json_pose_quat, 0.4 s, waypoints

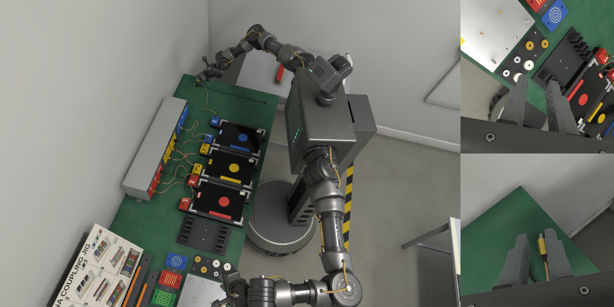R 573 -649 56, 52 -48 -71, -68 -73 0, 19. L 409 587 284, 35 -33 -88, 23 -88 42, 22. Base. Camera 440 757 1475, -4 -51 -86, -100 0 5
{"right": {"position": [0.573, -0.649, 0.056], "rotation": [0.140, 0.859, -0.339, 0.357], "gripper": 0.019}, "left": {"position": [0.409, 0.587, 0.284], "rotation": [0.196, 0.956, 0.153, 0.154], "gripper": 0.022}, "base": [0.000, 0.000, 0.000]}

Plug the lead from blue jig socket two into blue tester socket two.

{"right": {"position": [0.573, -0.648, 0.016], "rotation": [0.140, 0.861, -0.339, 0.353]}}
